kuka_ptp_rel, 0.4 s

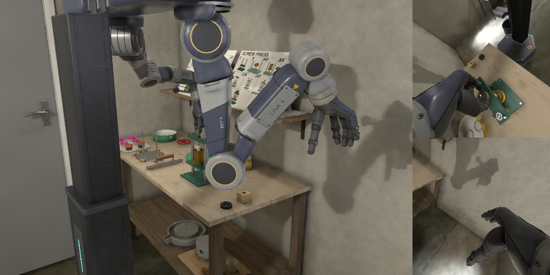R joints 33 13 16 129 26 -114 -33, 341 -355 404, 0 0 -100, 100 0 0, 96, tips 15 -12 123, 21 106 124, 4 106 125, -13 107 122, -28 104 102. L joints 45 65 -67 28 79 -91 -123, 516 437 251, 4 22 -97, 20 95 22, 13, tips 16 -27 124, 15 -65 126, 6 -45 63, -10 -42 56, -22 -42 51. Torso joints 800. Base. Camera -364 -814 656, 57 77 -28, 80 -60 -1

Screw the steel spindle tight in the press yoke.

R: PTP_REL {A1 -0.03, A2 -0.03, A3 -0.03, A4 0.06, A5 -0.02, A6 0.00, A7 0.05}
L: PTP_REL {A1 3.82, A2 -2.42, A3 2.18, A4 5.54, A5 -1.07, A6 3.91, A7 14.71}
L: GRIP(13.9)
L: SET_thumb({thumb_x -0.1, thumb_y 20.9, thumb_z 5.9})
L: SET_index({index_x -2.3, index_y -19.0, index_z 5.4})
L: SET_ring({ring_x -0.3, ring_y -0.3, ring_z -0.1})
